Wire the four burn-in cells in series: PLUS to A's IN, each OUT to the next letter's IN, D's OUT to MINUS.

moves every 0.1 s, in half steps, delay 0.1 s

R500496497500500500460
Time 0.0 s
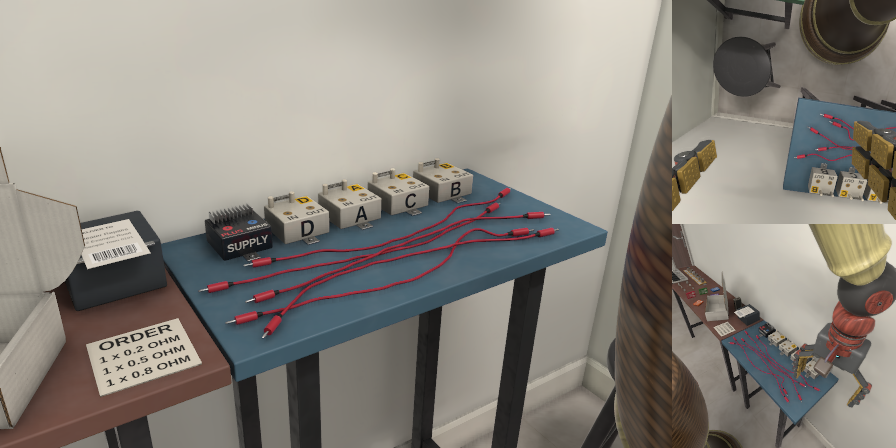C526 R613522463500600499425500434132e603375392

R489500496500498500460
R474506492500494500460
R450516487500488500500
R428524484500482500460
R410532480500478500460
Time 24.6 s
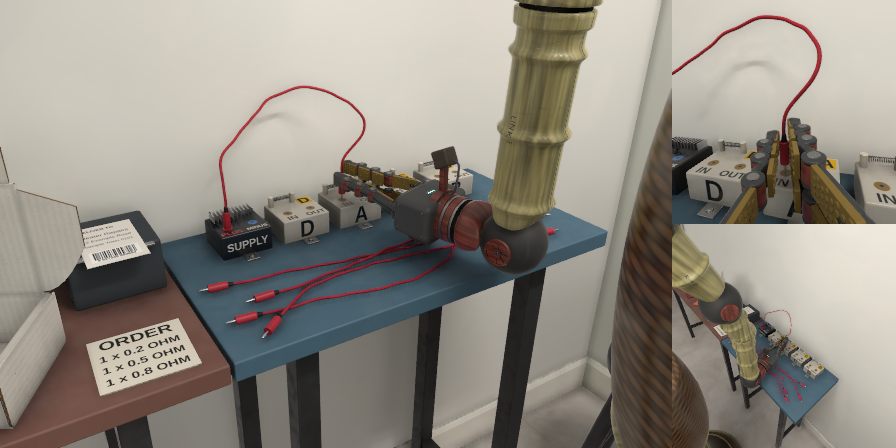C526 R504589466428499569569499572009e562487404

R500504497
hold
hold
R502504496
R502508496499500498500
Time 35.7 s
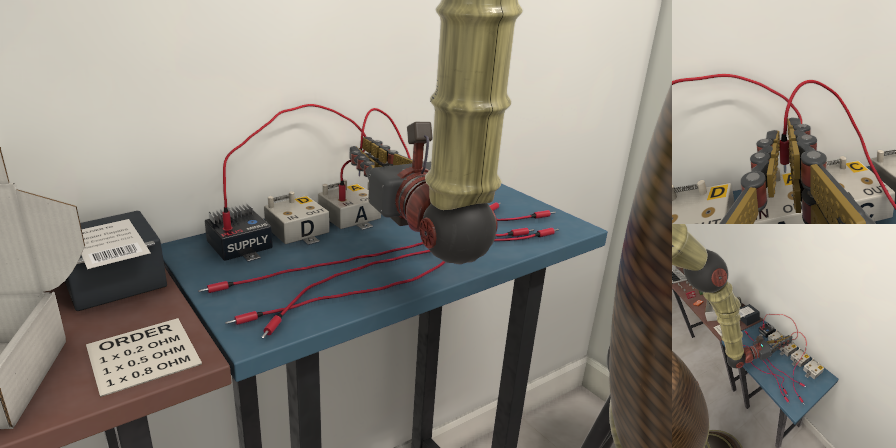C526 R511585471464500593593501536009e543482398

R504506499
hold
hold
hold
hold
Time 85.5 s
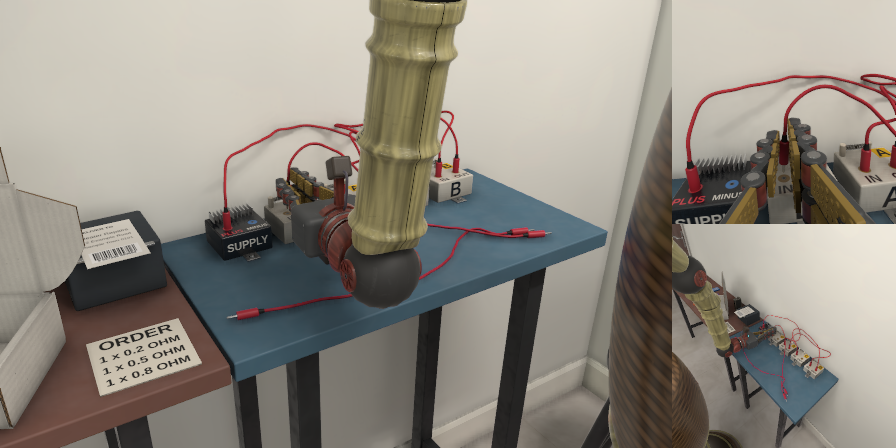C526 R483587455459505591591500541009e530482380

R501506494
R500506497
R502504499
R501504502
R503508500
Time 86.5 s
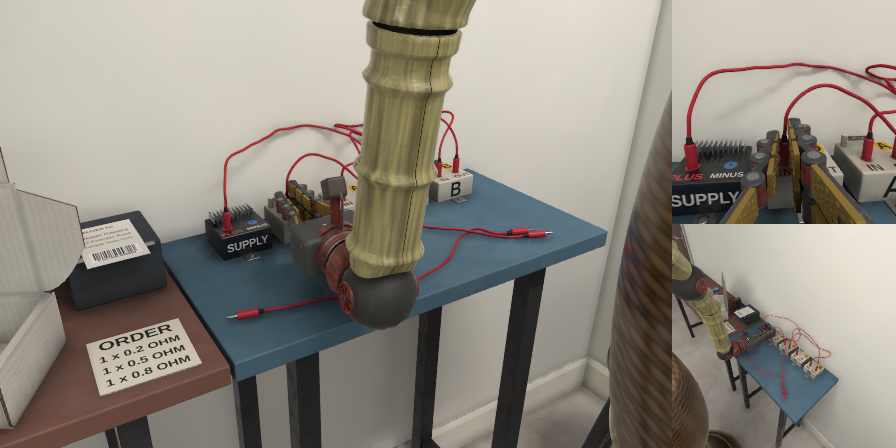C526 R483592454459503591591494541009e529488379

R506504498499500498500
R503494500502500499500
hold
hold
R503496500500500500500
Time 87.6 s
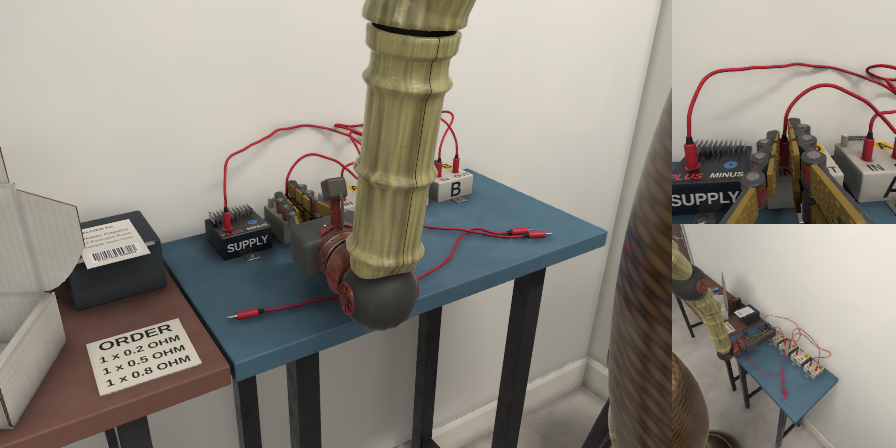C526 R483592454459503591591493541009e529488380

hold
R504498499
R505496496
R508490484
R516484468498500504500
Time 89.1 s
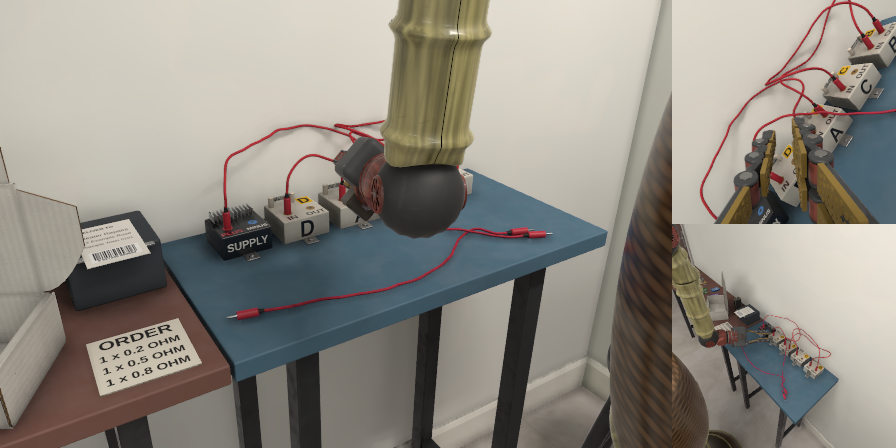C526 R509576445485532594565575485018e537449370

R563494508472550560500
R560496510475550561500
R559498509477552559500
R558498507478554558500
R556496508480556557500
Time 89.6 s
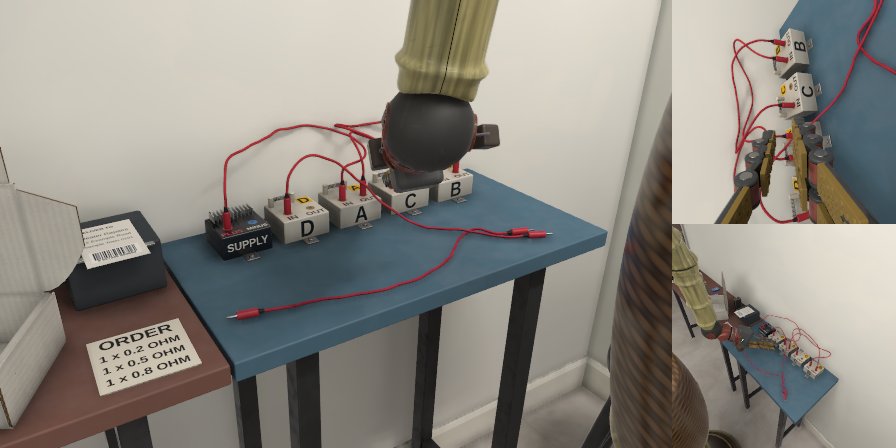C526 R524576447504551586503586449018e545438372

R555498507482556556500
R555498507483558555500
R555498507485560554500
R555498507485562551500
R553500508486564548500
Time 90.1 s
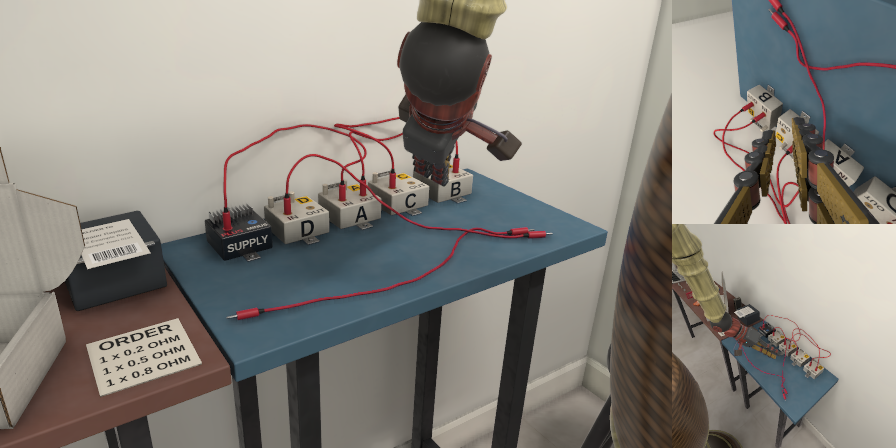C526 R538576448516568571437562454018e554429375

R553502508487566547500
R554502505487566547500
R555502504488568544500
R555502504488568541500
R555506507489570538500
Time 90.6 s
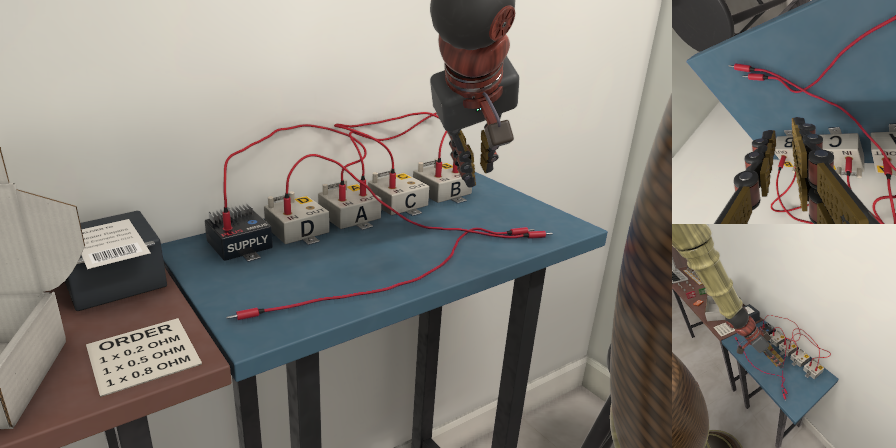C526 R551577450521584550403524500018e564423380

R555506507487572537500
R555508504486572535500
R556508505487572532500
R558512504485574531500
R558516504485574531500
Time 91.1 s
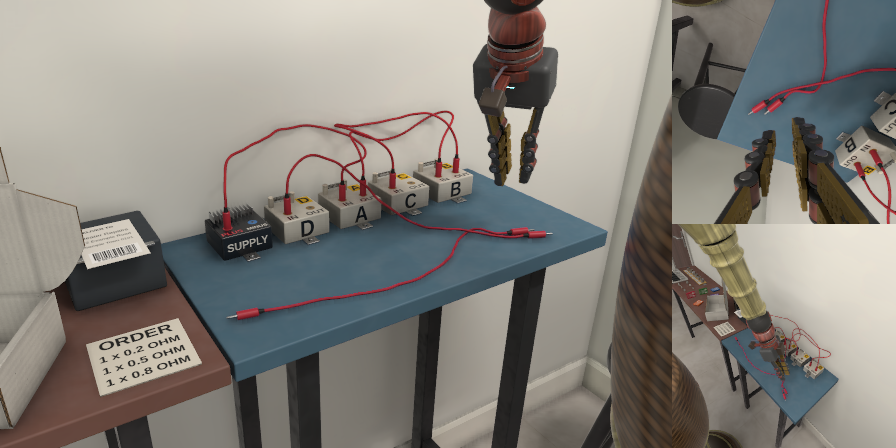C526 R565579452517595526420498560018e571418395

R555522504486568525500
R551524502487562522500
R543526501486556518500
R533528501488546514500
R524530502490540513500
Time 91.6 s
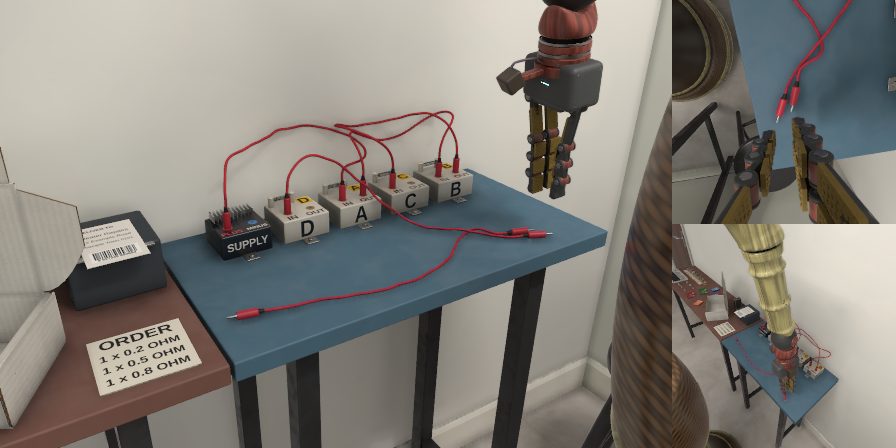C526 R578586453507600506467496594018e580418417

R522530499491534512500
R514528499496524508500
R508526497498512504500
R502516496
R500504497
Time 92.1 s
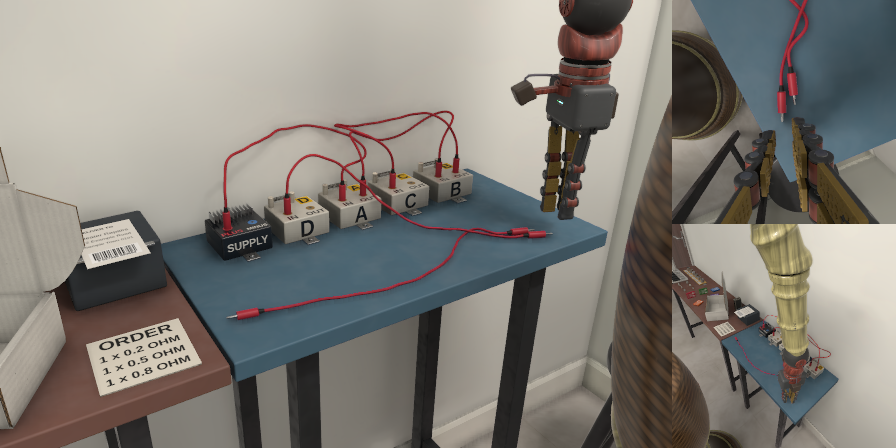C526 R582595454500600500488500599018e585425425

hold
hold
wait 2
R499496498
R498494497
hold
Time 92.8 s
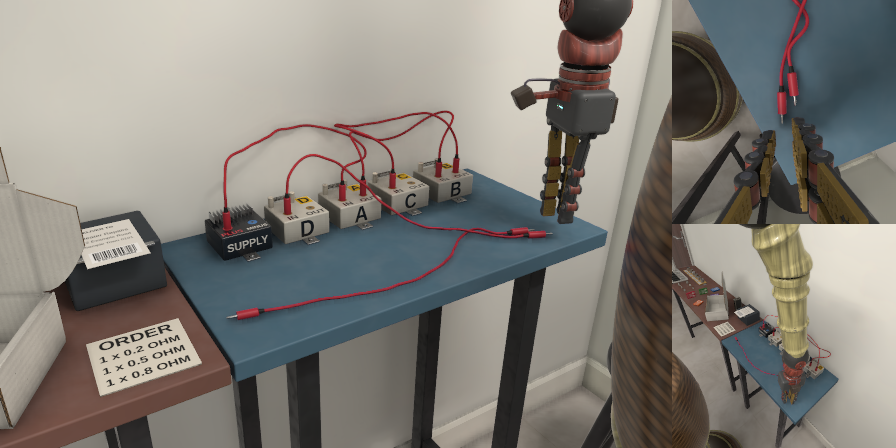C526 R582595454500600500488500599018e585425424

R499496496
hold
hold
R498504497500502500500
R498514497
R498522494500502500500
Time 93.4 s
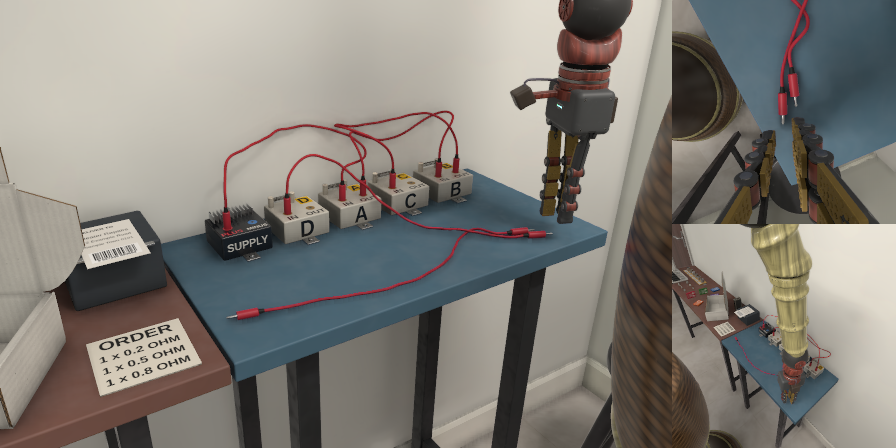C526 R581596453500600500489500599018e584426425

R498522494500502500500
R499520496
R498516497
R489508496
R478500494
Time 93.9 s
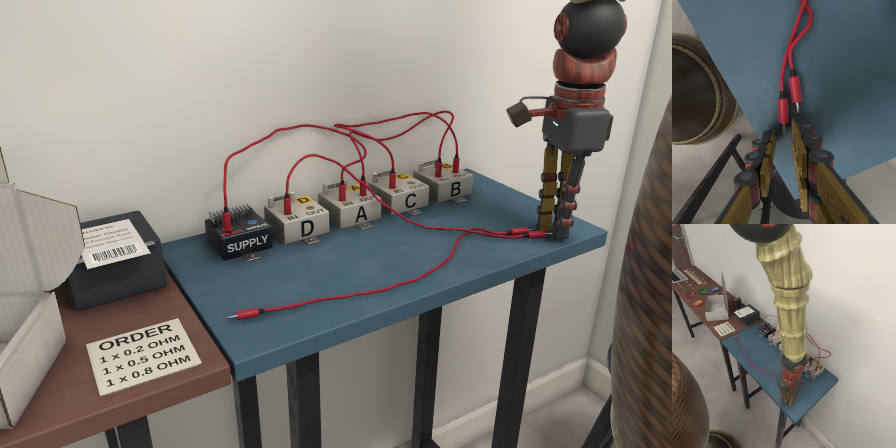C526 R581602453500600499490501599018e583431427

R472496496
R472496496
R474498495
R474496495
R474496495
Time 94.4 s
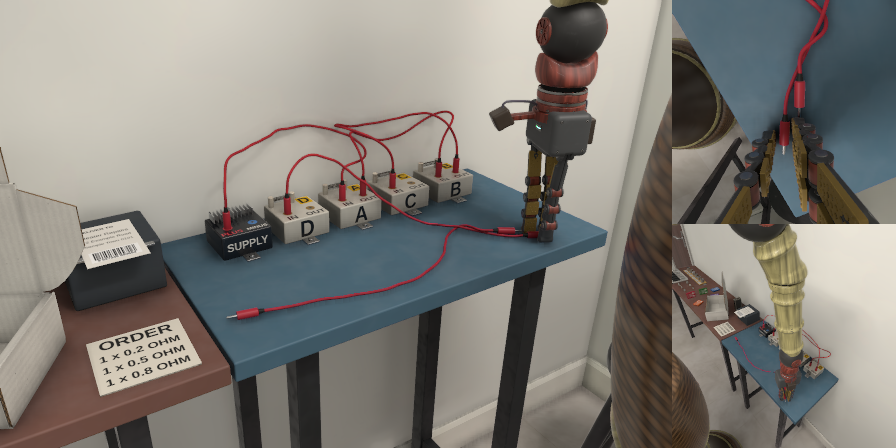C526 R574602452501600500490500599018e578431426

R475496496500502500482
R485500496
R493502498501500502500
hold
hold
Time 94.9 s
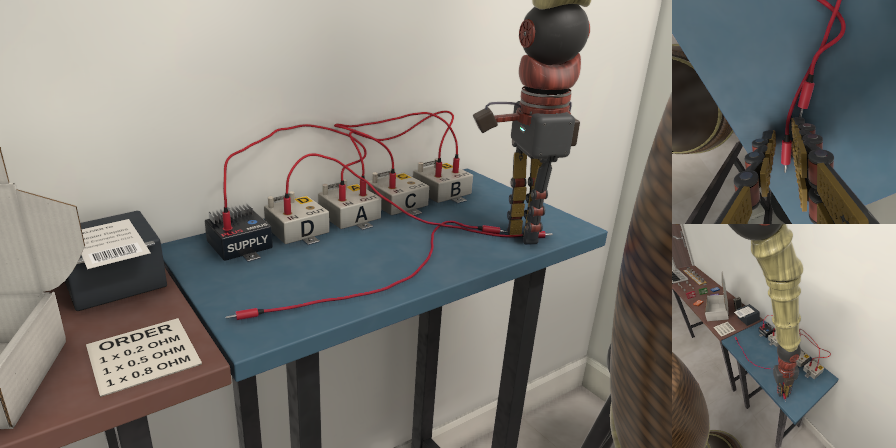C526 R570602452500600500490500600015e575431426

R502498499
hold
hold
hold
R499480498501502502500
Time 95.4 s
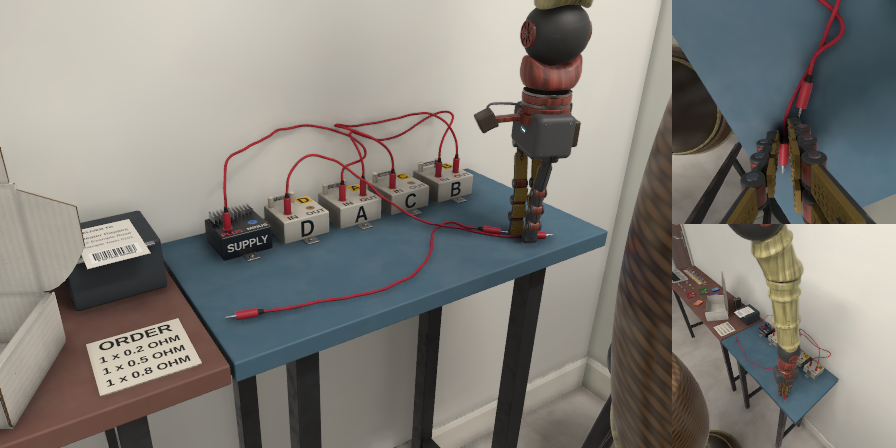C526 R570602452500600500490500600009e576432426

R497464500504504505500
R496458501506506511500
R494462499509508516500
R492464506512510519500
R491464504512510519500
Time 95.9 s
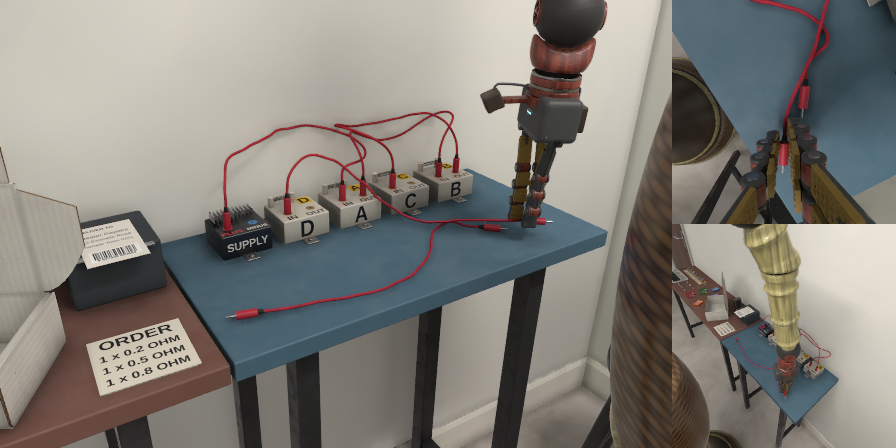C526 R569595453492600505496495600009e581425415

R489464506511510522500
R484462509513514525500
R482460513514516529500e531506435
R482460513517516532500
R478460517516518535500e527508455
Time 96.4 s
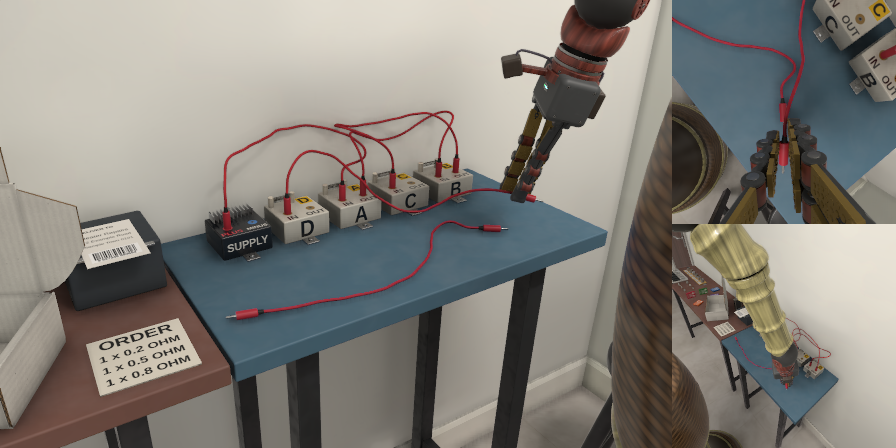C526 R565585455473594518510484598009e590427395

R472460519517520540500
R469460525519524543500
R464462529520526547500
R461462534521526549500
R458464534520526550500
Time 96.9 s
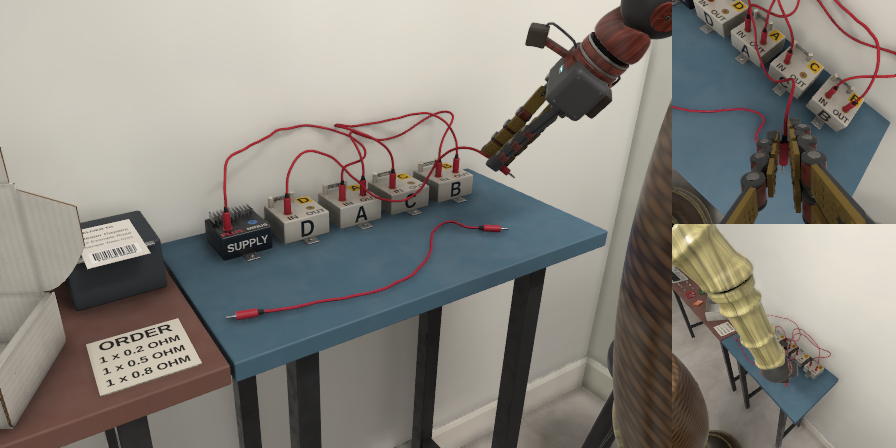C526 R557576462447574540537478590009e594429393

R455468536521526552500
R450470537521526552500
R445480541521524552500
R441488544521524552500
R444506539520522547500e452602573
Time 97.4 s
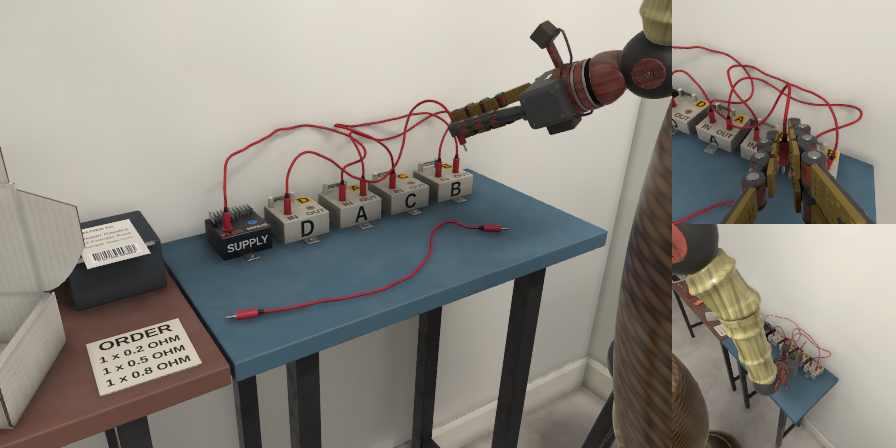C526 R544569474434537565565486575009e591446401

R452526533520520540500
R459542528519518536500
R468554517517516530500
R479564505512514523500
R488560497506508515500
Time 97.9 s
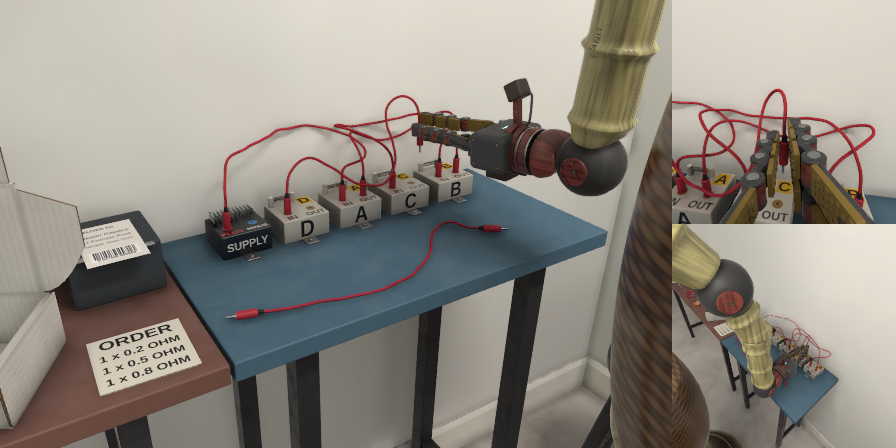C526 R534578483439504579579497561009e579475410

R494546495
R496524495
hold
R498498497500500500500
R498498497
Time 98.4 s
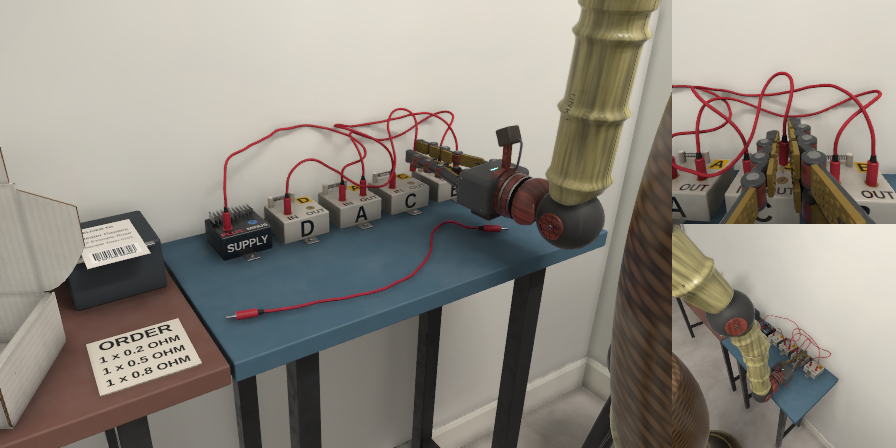C526 R533587483441500581581500559009e578483410

hold
R499500496503500498500
R498500494506500495500
R497502492507500492500
R497502492507500492500
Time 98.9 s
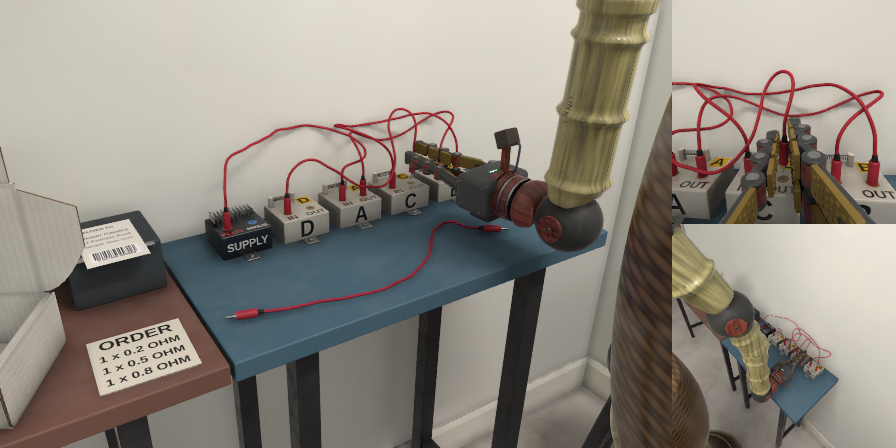C526 R533587483441499581581496559009e578485410

R498502494505500494500
R499504496503500498500
R500504500
R500504500
R499506498
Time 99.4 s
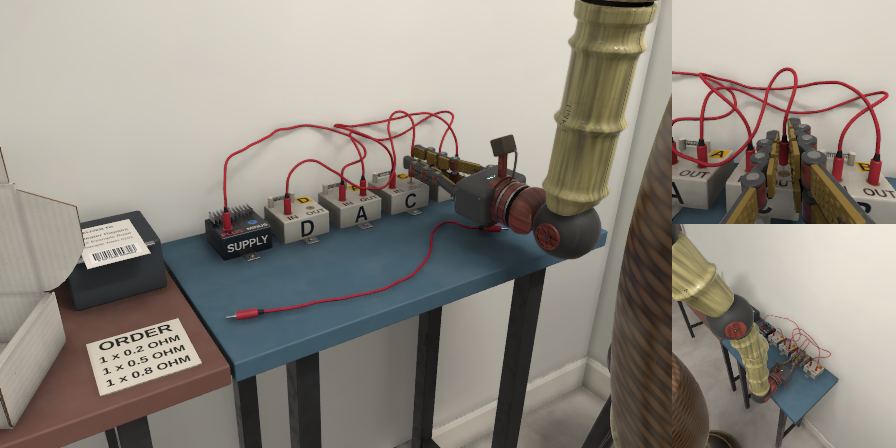C526 R532589482441499581580492559009e577487410

R499514496499500498500
R500520493
R501522492496500498500
R501520492
R501518492495500496500
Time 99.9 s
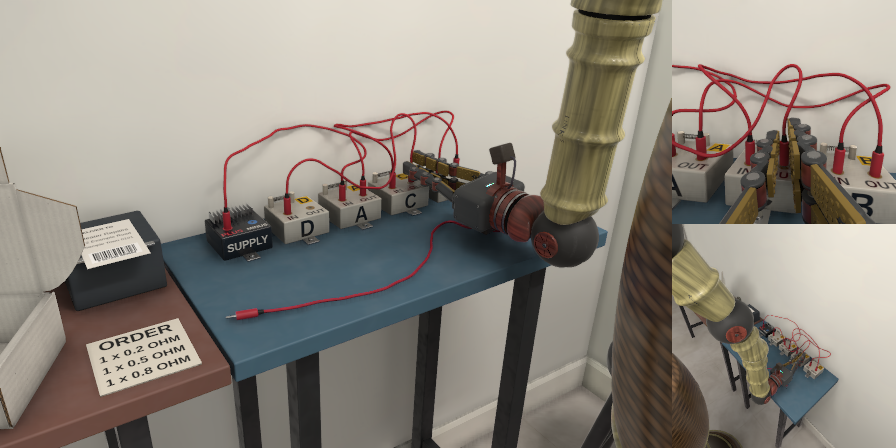C526 R532592482441498581580492559009e577490410

R501506494498500497500
R500496497499500498500
R500492500500500500500
hold
R500494497502500499500
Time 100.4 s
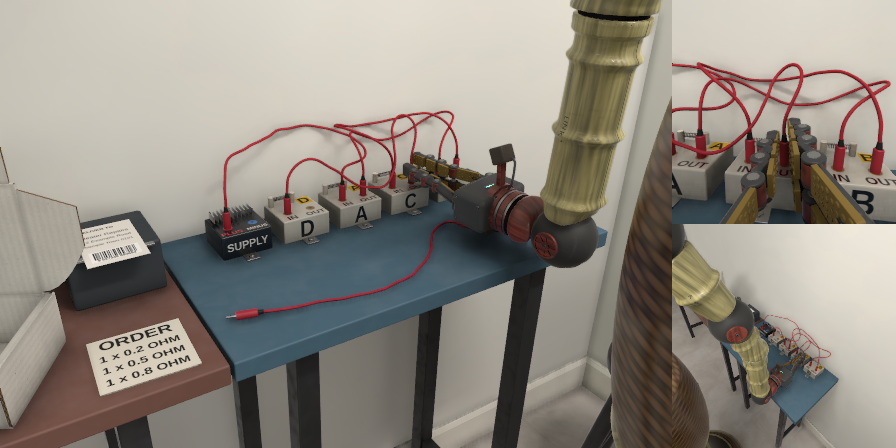C526 R532592482441499581580493559009e577490410

R500498497
hold
hold
hold
hold
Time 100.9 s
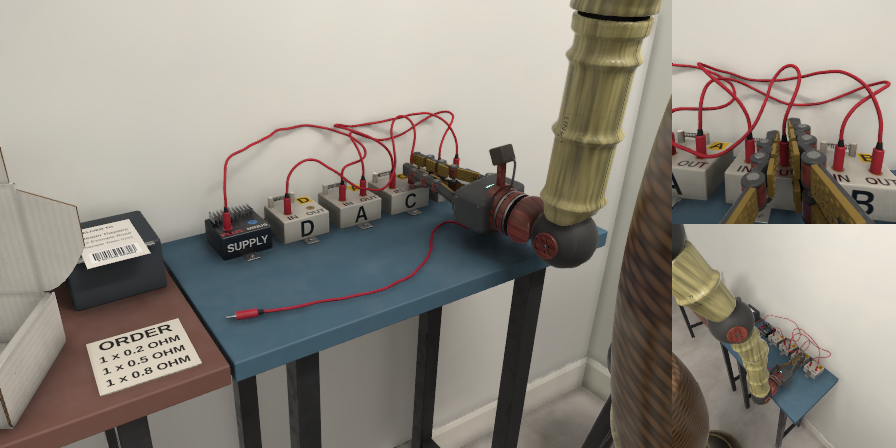C526 R532592482441498581580492559009e577490410

R500500497499500498514
hold
hold
hold
R500498497
R502494496
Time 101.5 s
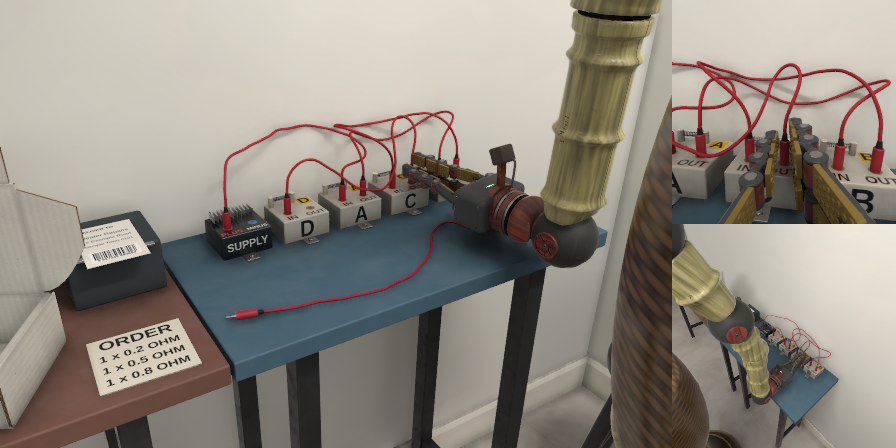C526 R532593482441499581580492559018e577490410

R510490483
R520484470502500496500
R527462463506498481500
R527442455509492466500
R506432448515482449500
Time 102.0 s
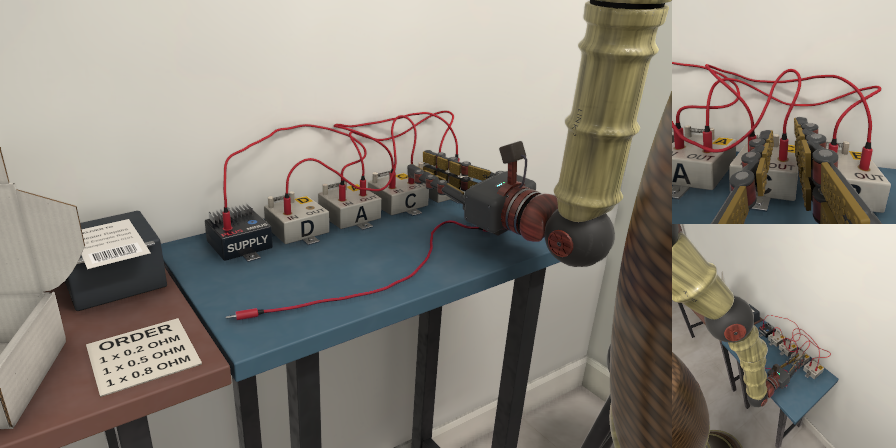C526 R537587476440503580579484560023e582479409

R482438442518472440500
R459454438522464436500
R446472438525458437500
R443486440529454439500
R445490443532452442500
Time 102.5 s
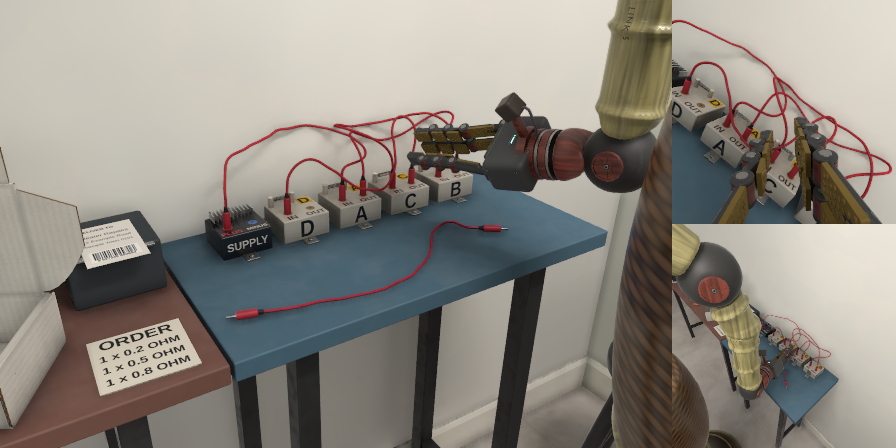C526 R530576461427526563538438569023e582453404

R450494443533450443500
R451492447534448445500
R453494450533446448500
R453496453535444449500
R454498452536442451500
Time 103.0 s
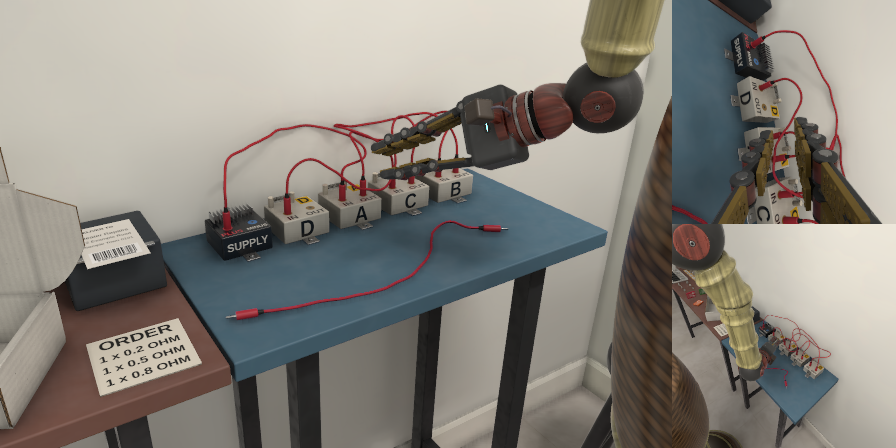C526 R517575447421548539473417549023e577439398

R455498453535440454500
R458498454535440457500
R458498457535438459500
R459500455533438461500
R459500455531436462500
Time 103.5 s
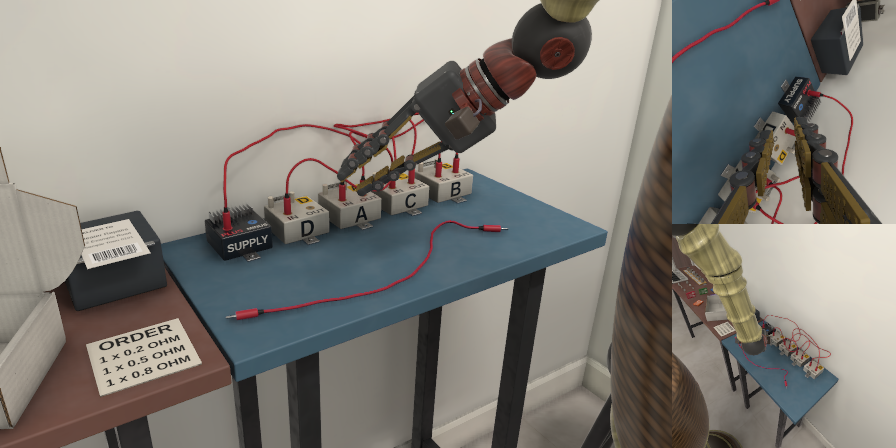C526 R506576436430569517429429494023e569429391

R459500455531434465500
R459500458529434466500
R461504457529434466500
R459504455528432467500
R461506454525430469500
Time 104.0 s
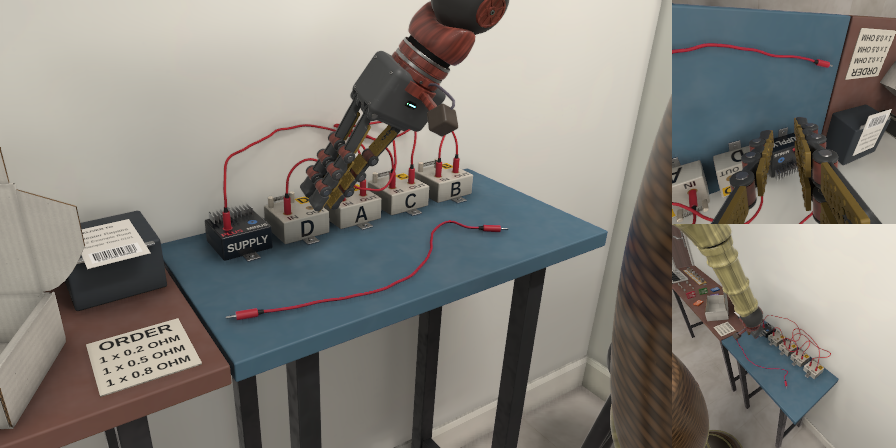C526 R496577425450586502434463435023e556422387

R461508454522430469500
R462512456520434470500
R463514457519436471500
R469516458515442476500
R474516465510452480500
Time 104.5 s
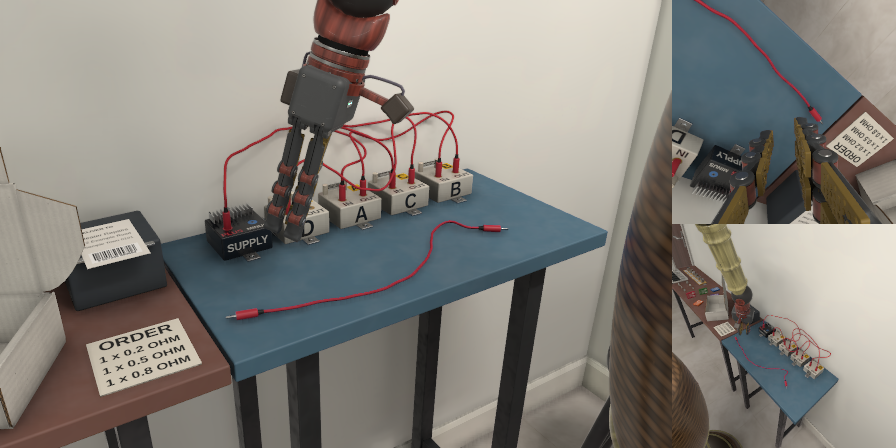C526 R485581414476597497479491403023e532417389

R479516471508458481500
R478520474508458481500
R479528475507460482500
R481534477507462482500
R484536482506466485500
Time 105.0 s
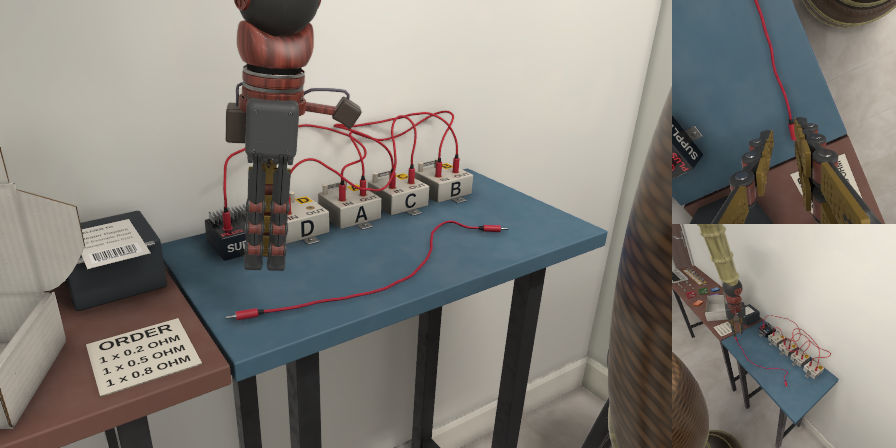C526 R478588406494600498517499401023e513421387

R490534490506478491500
R496526495502490496500
R502512499
R503500500
hold
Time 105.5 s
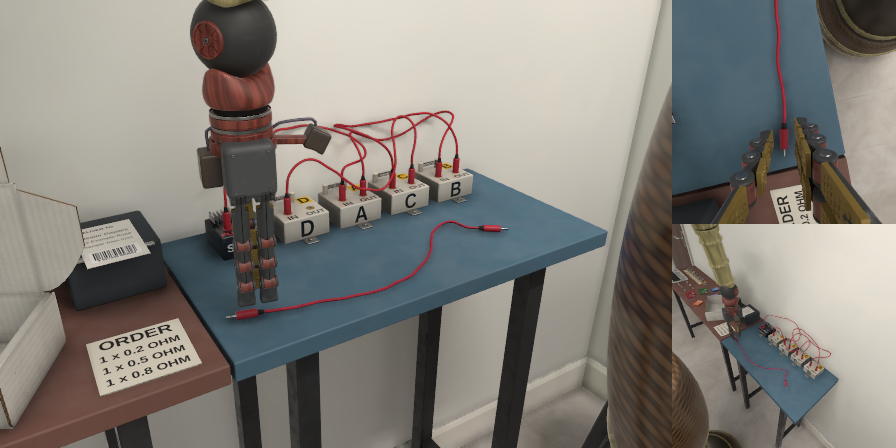C526 R476595404500600500530500405023e509427386

hold
hold
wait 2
R504496502
hold
hold
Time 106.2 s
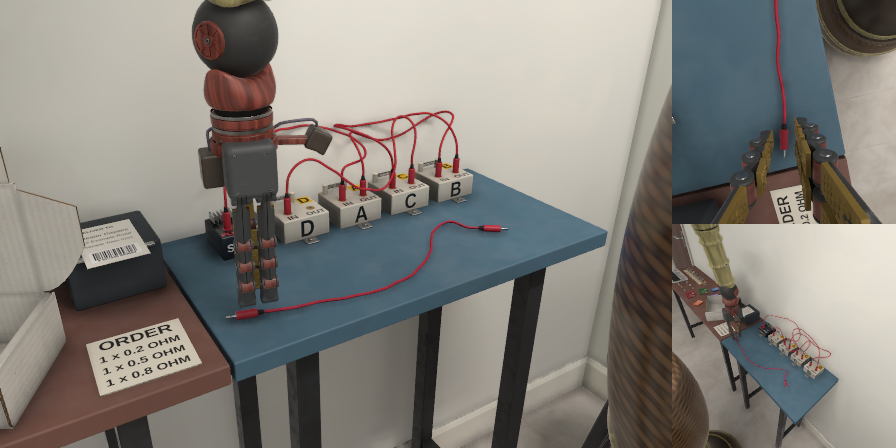C526 R476595404500600500530500405023e509427386

hold
R504506499501502502500
R504516499
R504526499500504500500
R502526499500504500500
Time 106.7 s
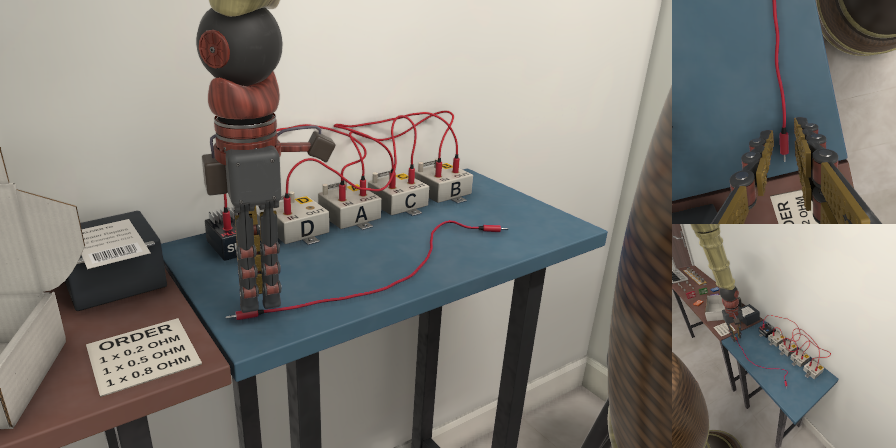C526 R477598404500600500529500404023e508430386

R502522499
R503514500500502500477
R503508500
R504504499
hold
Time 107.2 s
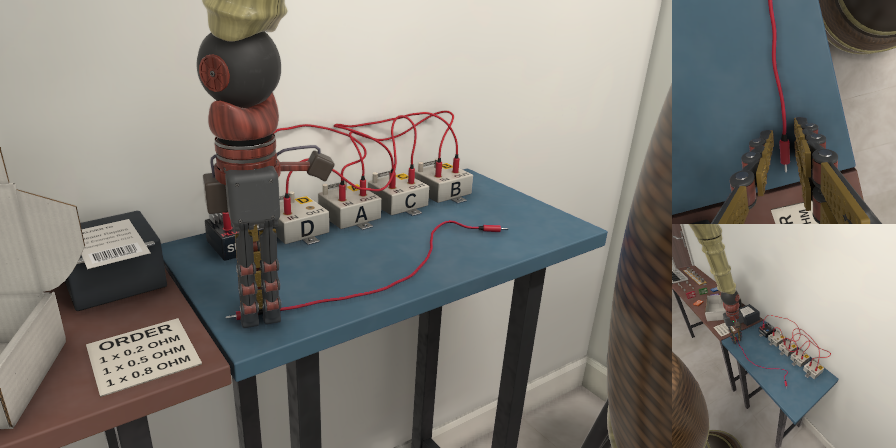C526 R477602404500600500527500404022e507433387

hold
hold
hold
hold
hold
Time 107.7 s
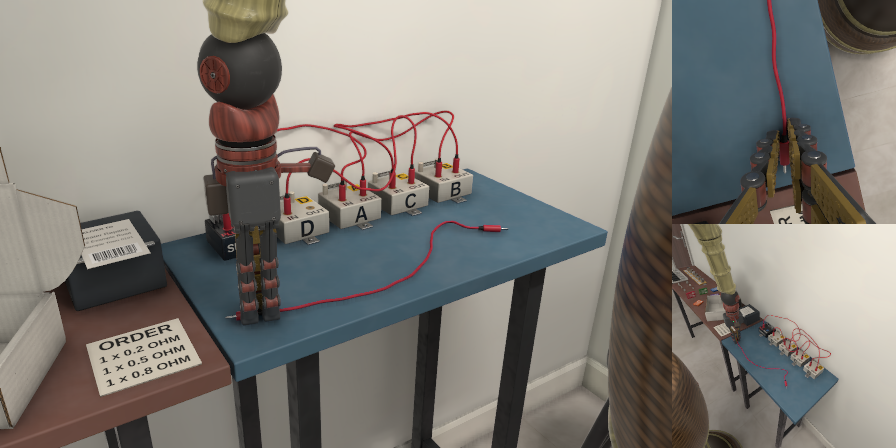C526 R477602404500600500527500404009e507434387

R501482502504498502500
R502466503507494502500
R505454506514488502500
R508456507521482502500
R504456509525478504500
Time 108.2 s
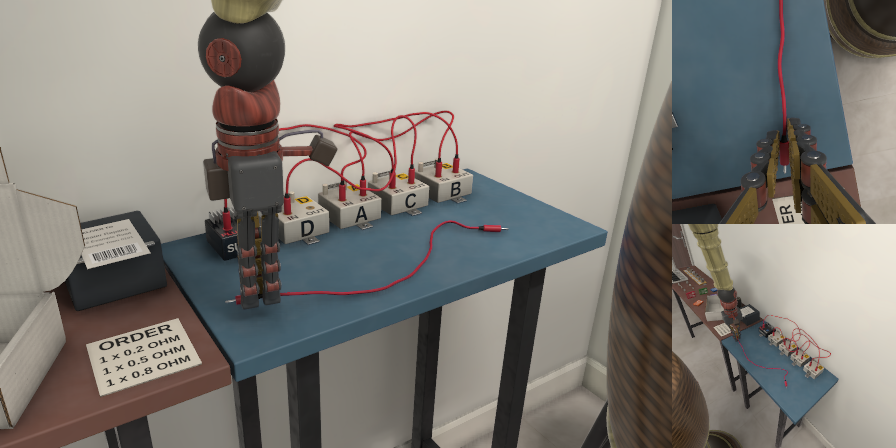C526 R477595405498600509535509407009e509427383

R506458511527478503500
R508458517530476503500
R509462518531476502500
R511464524536472498500
R514464532542468496500
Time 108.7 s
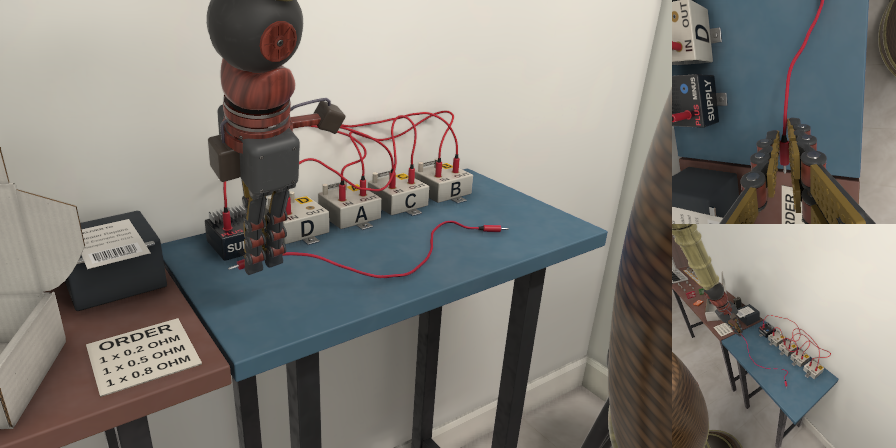C526 R478586410491594533554532422009e525425368

R519466538545466494500e539520461
R521470542548466491500
R519478546549466489500e510530483
R520482547548468487500e491534494
R520488547548468484500e476538505
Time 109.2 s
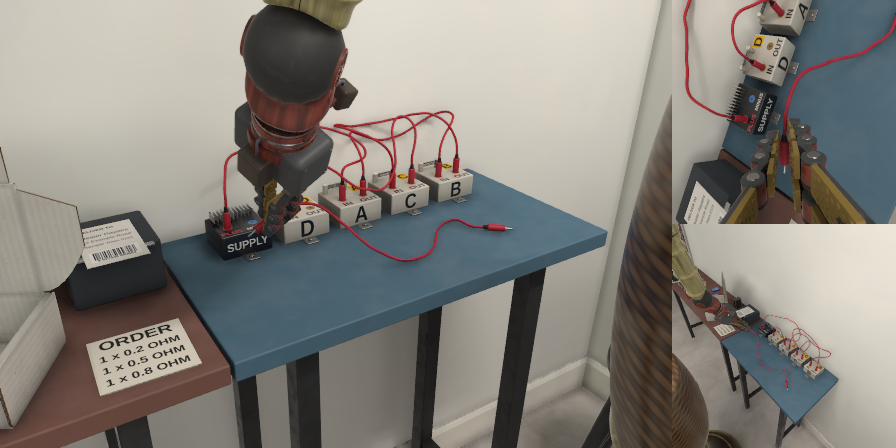C526 R482579421483575564576552460009e532431362

R522490546548470481500
R525492547549472479500e474556515
R524490549549472479500e472558523
R524492552549474476500
R525494554549476476500
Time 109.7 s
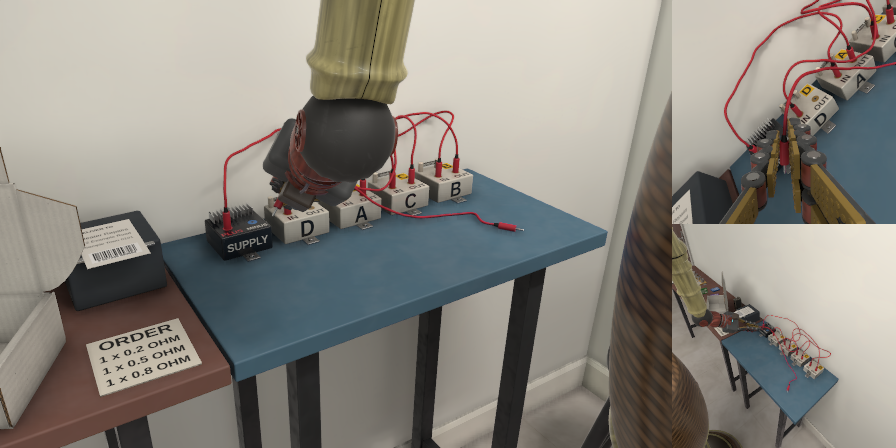C526 R486577434473546584589545504009e527443366

R526492558551478475500
R525494561550478473500
R526496568551482472500
R523502575553484473500
R520522570546488478500
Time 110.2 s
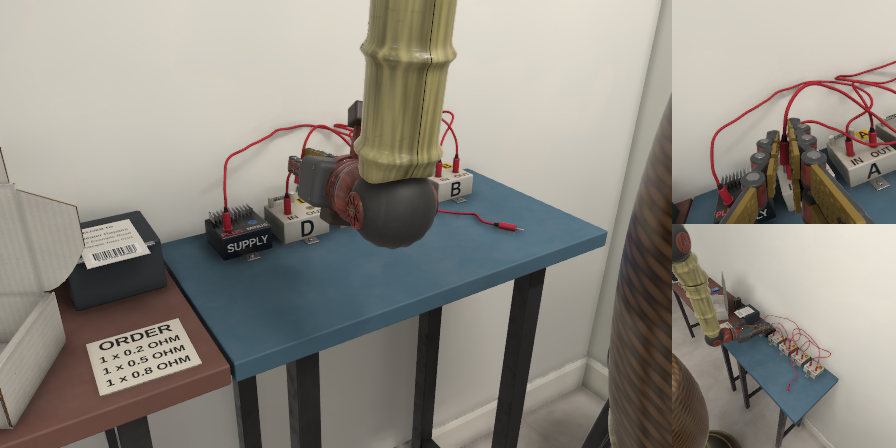C526 R490576451463513592592515535009e530464378

R518544554537490483500
R515552531523494488500
R512544513
R508526504
hold
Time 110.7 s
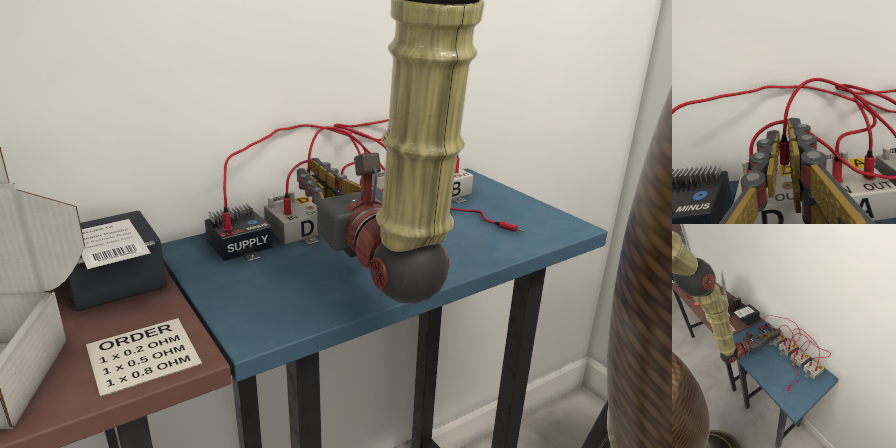C526 R491586459458500591591501542009e533483386

R506502501
hold
hold
hold
R503500498504500495500
R504504495505500494500
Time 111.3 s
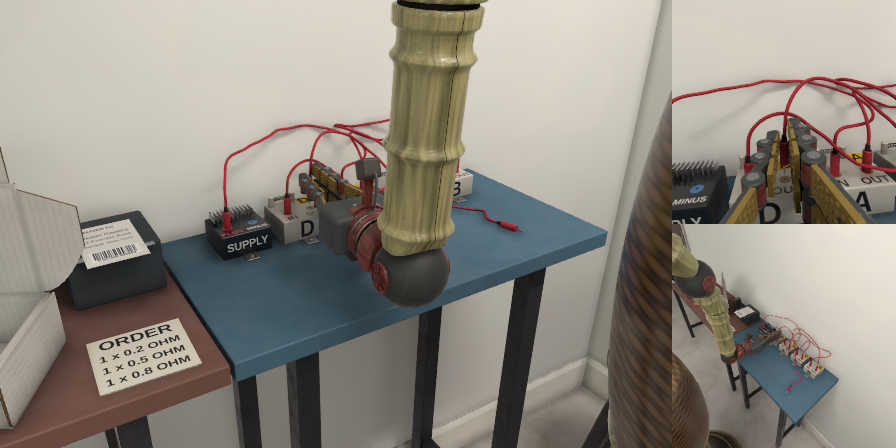C526 R491587459459500591591500541009e533484386

R504506495
R502506499502500499500
R501504502
R501504502
R503510500
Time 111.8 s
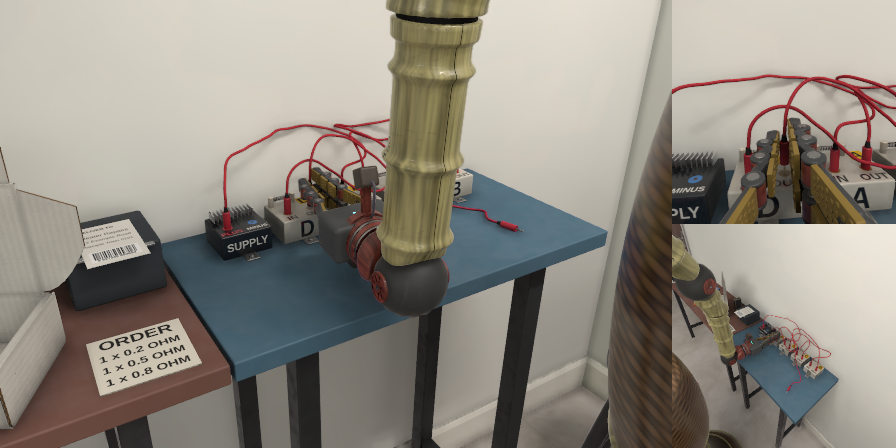C526 R491589459459499591591496541009e533487386

R506516498497500500500
R508522497496500498500
R508522497
R508520497496502498500e504512495
hold
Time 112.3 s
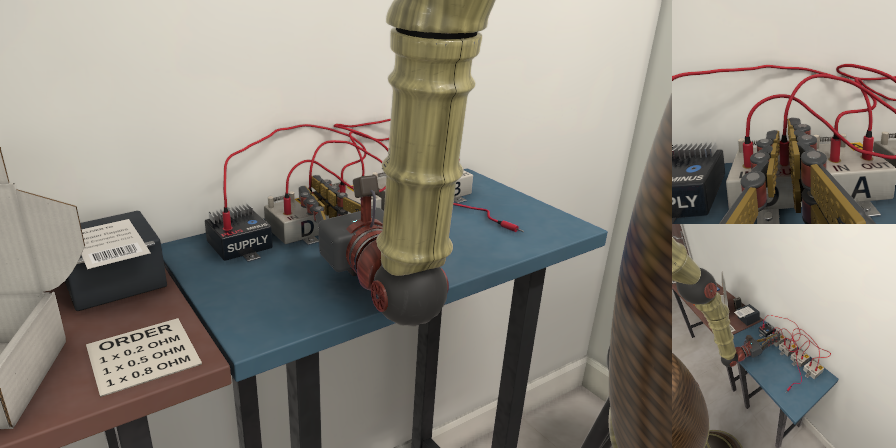C526 R491592459459499591591497541009e533490386

R504506499499500498500
R503494500
R501492502500500500500
hold
R503496500
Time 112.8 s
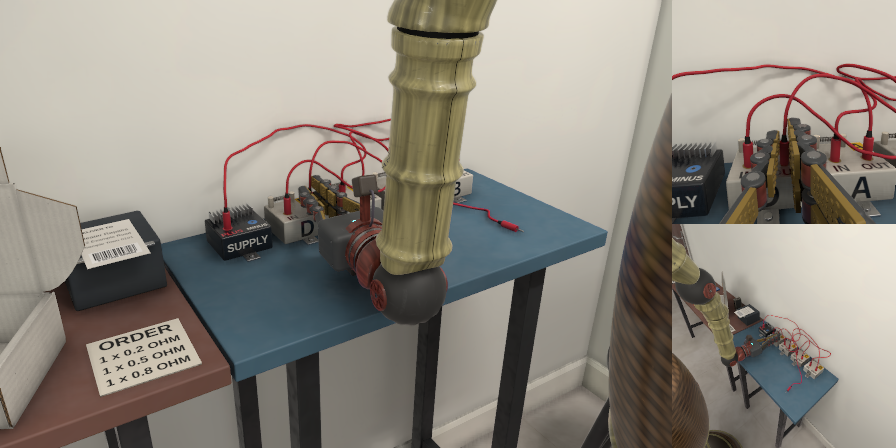C526 R491592459459499591591496541009e533489385

R504498499500500500500
hold
hold
R504500499500500500514
hold
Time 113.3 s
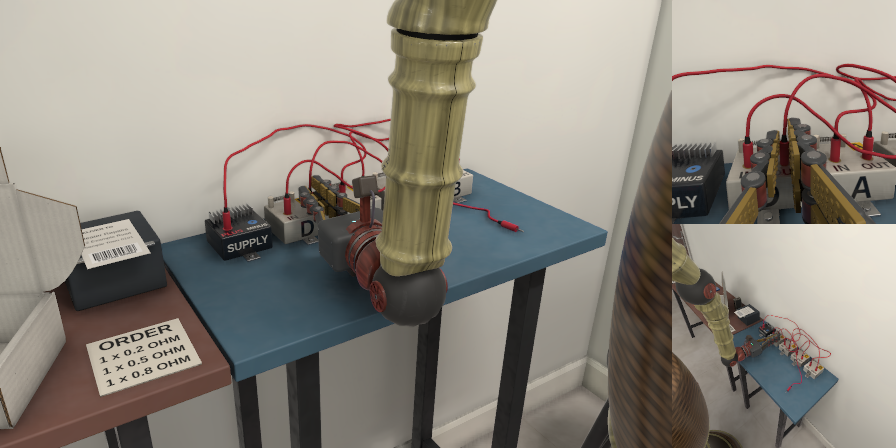C526 R491592459459499591591497541009e533489385

hold
hold
R502496499
R500492497
R508490484
